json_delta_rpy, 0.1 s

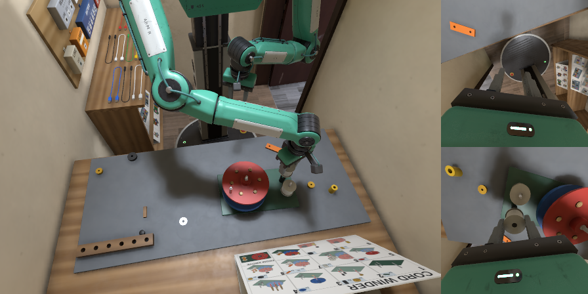R 546 125 129, 0 0 -100, 30 -96 0, 44. L 245 29 182, 0 0 -100, -55 -83 0, 44. Base. Camera 878 -198 851, -54 14 -83, 24 97 0

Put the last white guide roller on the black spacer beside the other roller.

{"right": {"position": {"x": 0.1, "y": 0.3, "z": -2.1}, "grip": 0.29}}
